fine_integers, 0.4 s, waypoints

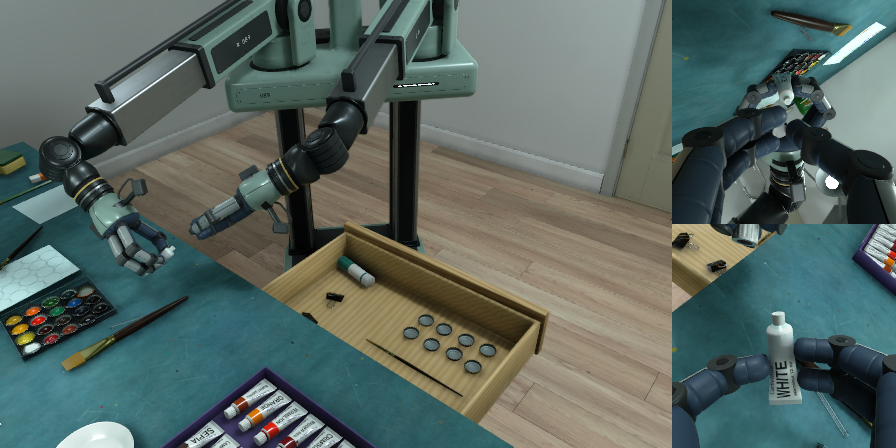R 655 -362 179, 40 64 -66, 91 -16 39, 16, tips 0 -18 129, 12 14 131, -12 16 130. L 630 -290 233, 16 -89 -43, 85 -10 52, 1, tips 0 10 145, 12 -6 146, -12 -10 146. Camera 1404 -72 734, -83 1 -55, 5 100 -5
65469,-36156,17873,-19195,-19059,-11832,1579,0,-1779,12933,1151,1407,13053,-1152,1615,13013,62964,-29031,23299,17292,11006,-4852,125,0,1008,14525,1152,-607,14577,-1151,-1047,14618

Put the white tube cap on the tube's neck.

65469,-36175,17872,-19193,-19057,-11835,147,0,-1469,12762,1151,1059,12876,-1151,1372,12929,63051,-30788,22571,15970,10675,-5779,0,0,674,14446,1151,-452,14511,-1152,-634,14479
